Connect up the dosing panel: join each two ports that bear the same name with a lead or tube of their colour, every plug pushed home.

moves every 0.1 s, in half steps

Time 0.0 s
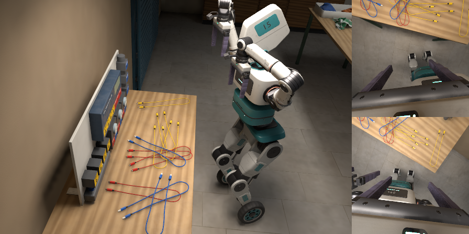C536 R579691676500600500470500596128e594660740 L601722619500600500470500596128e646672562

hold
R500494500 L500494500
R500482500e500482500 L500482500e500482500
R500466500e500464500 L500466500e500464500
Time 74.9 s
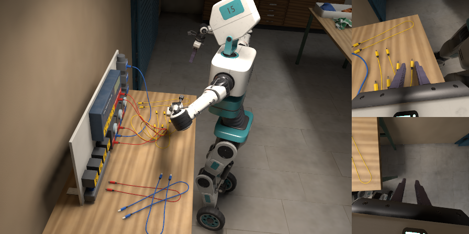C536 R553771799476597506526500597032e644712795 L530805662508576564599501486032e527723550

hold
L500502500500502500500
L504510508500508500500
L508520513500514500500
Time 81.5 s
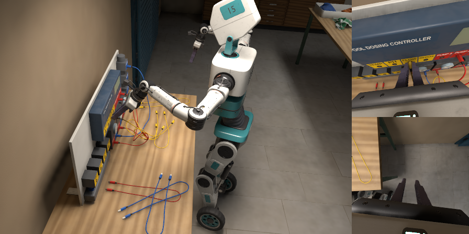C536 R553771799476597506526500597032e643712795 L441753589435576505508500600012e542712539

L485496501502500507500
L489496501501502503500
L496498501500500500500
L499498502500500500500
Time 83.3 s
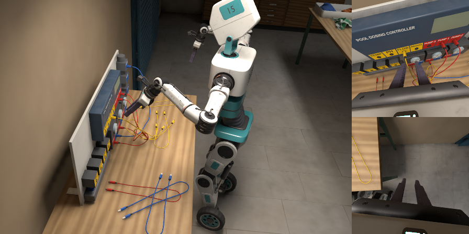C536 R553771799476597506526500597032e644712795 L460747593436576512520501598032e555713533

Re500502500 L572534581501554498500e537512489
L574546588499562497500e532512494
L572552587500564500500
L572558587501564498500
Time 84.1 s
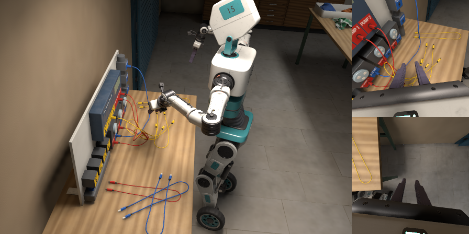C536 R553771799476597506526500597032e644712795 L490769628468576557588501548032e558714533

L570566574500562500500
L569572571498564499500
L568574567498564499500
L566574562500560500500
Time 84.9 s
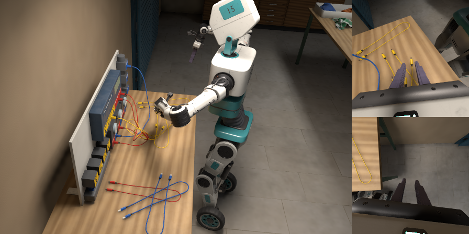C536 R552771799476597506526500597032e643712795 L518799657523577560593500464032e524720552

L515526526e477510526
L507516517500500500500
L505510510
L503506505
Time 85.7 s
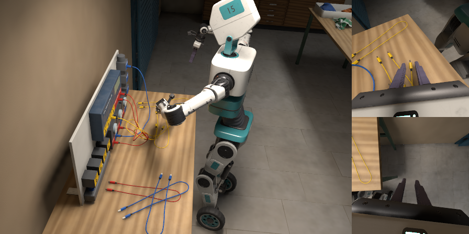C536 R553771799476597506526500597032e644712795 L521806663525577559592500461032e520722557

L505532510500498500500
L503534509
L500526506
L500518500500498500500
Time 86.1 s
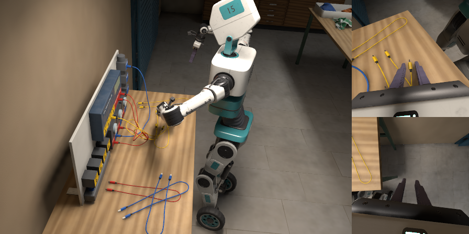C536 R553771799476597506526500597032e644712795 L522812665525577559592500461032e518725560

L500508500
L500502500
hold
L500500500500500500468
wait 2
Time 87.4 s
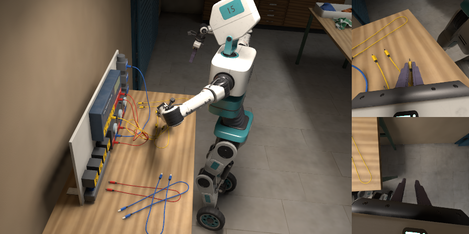C536 R553771799476597506526500597032e644712795 L522813665524577559593500462012e518725560

L498472493
L495462490
L490458478500494500500
L489458463500486500500
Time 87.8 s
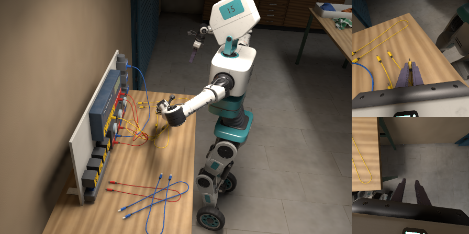C536 R553771799476597506526500597032e644712795 L521805662523577560593500464012e521722555

L484462446500476500500
L480466432500470500500
L478466425502466501500
L477468423500466500500
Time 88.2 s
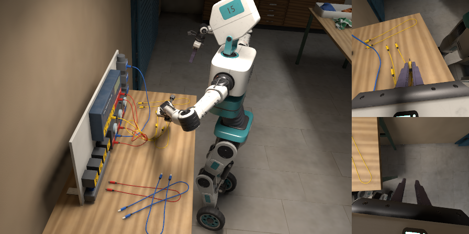C536 R553771799476597506526500597032e644712795 L517798650511577563598501482012e538717541

L476470420500466500500
L476470420501464498500e606484461
L478470421501464498500e606488468
L478470419500464500500e604492478
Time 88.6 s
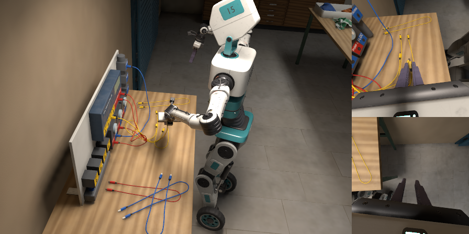C536 R553771799476597506526500597032e644713795 L512790630491576564599500513012e562713532

L474470420500464500500e600496485
L470474420500464500500
L463478420498464499500
L459478421498464499500
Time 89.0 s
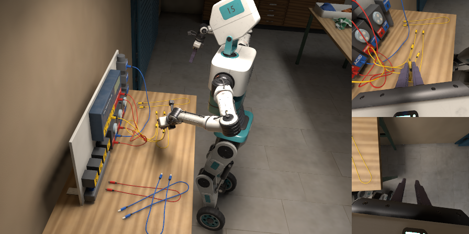C536 R553771799476597506526500597032e644712795 L506785614476576560593501537012e581712530

L455480420500464500500
L453482421500464500500
L450484422500464500500e522500503
L448484422498462499500e514502503
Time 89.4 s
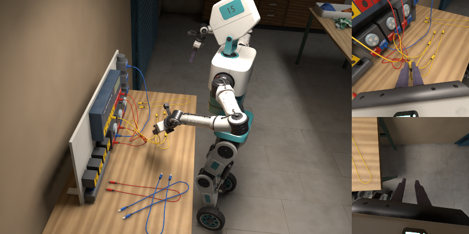C536 R553771799476597506526500597032e644712795 L496780596461577551579500561012e589710531

L441486430495460496500
L427490440492458491500
L408496453489456484500
L397504461487452481500
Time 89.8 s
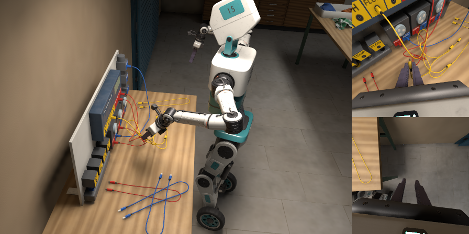C536 R553771799476597506526500597032e644712795 L479778580452582531553499585012e579708530

L396512463490450486500
L405520462496450494500
L430524462501456509500
L453526465503466522500
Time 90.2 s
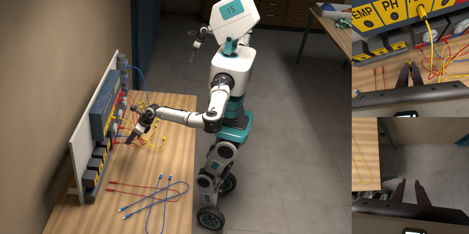C536 R552771799476597506526500597032e644712795 L459782572449585510520500598012e560710532

L462520475504478525500
L462514487504486520500
L461508497501494511500
L463502503
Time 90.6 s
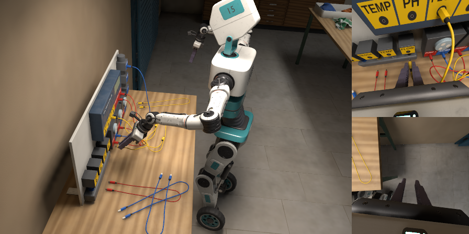C536 R553771799476597506526500597032e644712795 L451785569436577505508500600012e557711533

L475500500
L487500500
hold
hold
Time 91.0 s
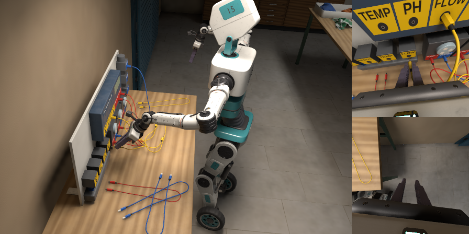C536 R553771799476597506526500597032e644712795 L446785569436577505508500600012e554712534

L500500500
hold
L498500499
L492500499
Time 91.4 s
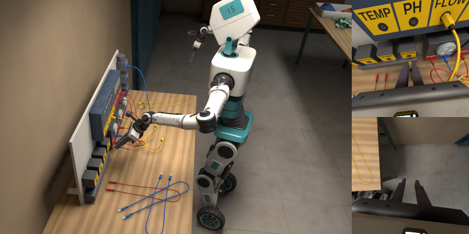C536 R553771799476597506526500597032e644712795 L446785569436577505508500600012e554712534

L485500499
L483500501
L483500501
L485500501
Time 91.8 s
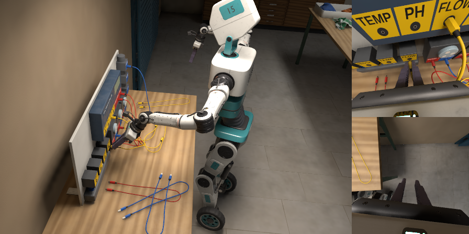C536 R553771799476597506526500597032e644712795 L442785569436577505508500600012e551713535

L485500501
L489498503
hold
L496500501501500503500
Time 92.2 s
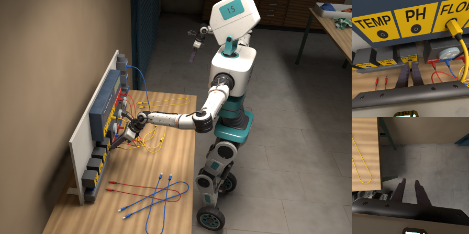C536 R553771799476597506526500597032e643712795 L441785569437577505508500600012e550713535

hold
hold
L487498502499500504500
L480496504501500504500
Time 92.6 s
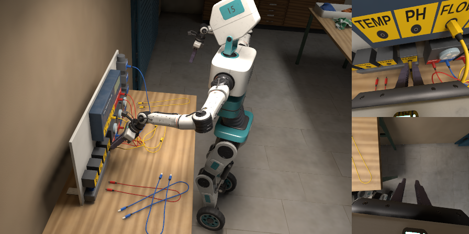C536 R553771799476597506526500597032e644712795 L441785569436577505508500600012e550713535

L475492506502502507500
L472490508501502509500
L476490509501502511500
L477492507502502513500
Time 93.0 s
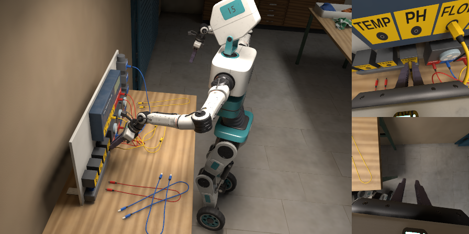C536 R553771799476597506526500597032e643712795 L440785569435576505508500600012e549713536

L482492504501502509500
L486496504501500503500
L493498502500500500500
L496498501500500500500
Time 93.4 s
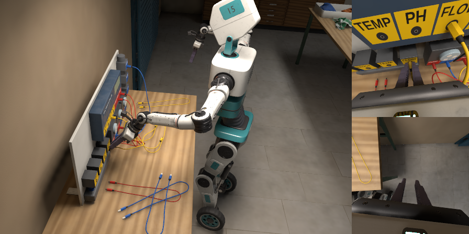C536 R553771799476597506526500597032e644712795 L440785569435576505508500600012e549713536

L497500501
L497500501500500500500
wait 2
L497498501500500500520
L499498502
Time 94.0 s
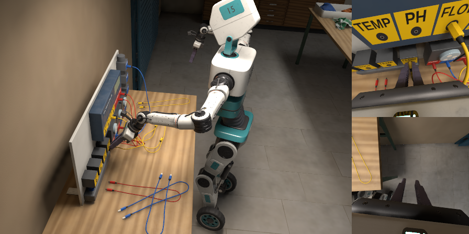C536 R553771799476597506526500597032e644712795 L440785569436577505508500600013e549713536

hold
L504496501
L515492499
L530484497
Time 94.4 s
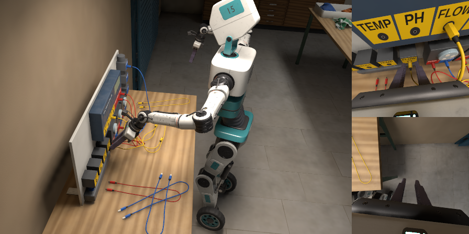C536 R553771799476597506526500597032e644712795 L442784569436576505508500600032e550713535

L554476497500502500500
L571470501501504498500e566488480
L585468511499512491500e569490483
L596470528497522484500e565488488
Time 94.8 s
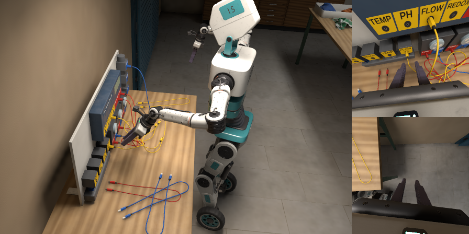C536 R553771799476597506526500597032e644712795 L458777571439579508514501599032e563710531

L606474544495532477500e553490492
L615478555493538470500e537496496
L617476560490542467500
L616478562487546468500
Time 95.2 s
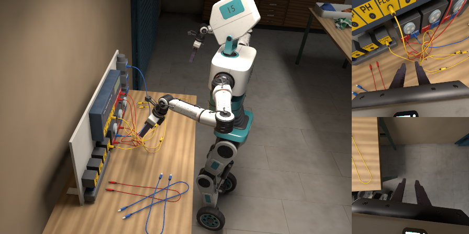C536 R553771799476597506526500597032e644711795 L483771583460590517542501591032e573708530

L609484564485546470500
L598488566484542473500
L569504578488538479500
L535520592491536484500
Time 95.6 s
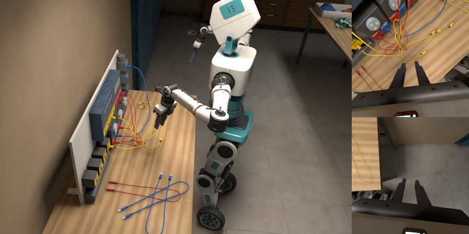C536 R553771799476597506526500597032e644712795 L501770599481597516567501574032e566708531

L503534604492532491500
L486544611496528494500
L481548614499528497500
L481548614501528498500
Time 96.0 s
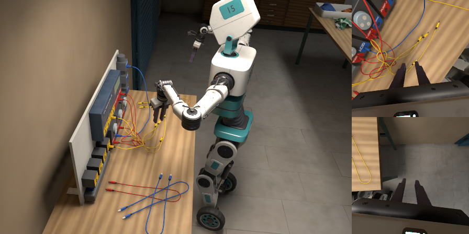C536 R553771799476597506526500597032e644712795 L498780623489598516582501557032e538714541

L489548614508530503500
L501546616518532510500
L518546618529536514500
L532544618539538515500e492530510
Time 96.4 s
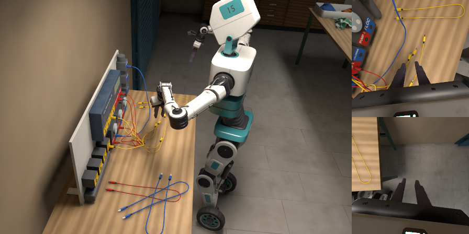C536 R553771799476597506526500597032e644711795 L500791649488594533594500534032e524723553

L540542614546538513500e500528506
L540540608545536511500
L532536593537528508500
L522534573526520504500
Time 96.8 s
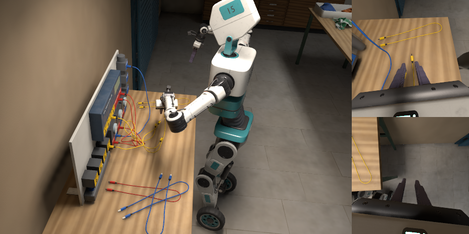C536 R553771799476597506526500597032e644712795 L508800672494579560599500510032e522731557

L511530550514510503500
L502524532506504502500
L497516520
L496512511
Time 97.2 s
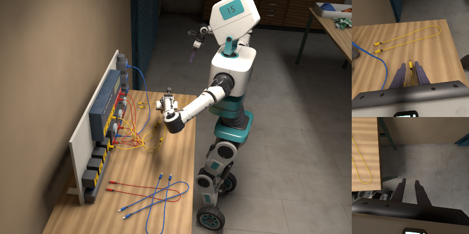C536 R553771799476597506526500597032e643712795 L508804678495577564600501507032e520737562

hold
L499500502
hold
hold
L501510504
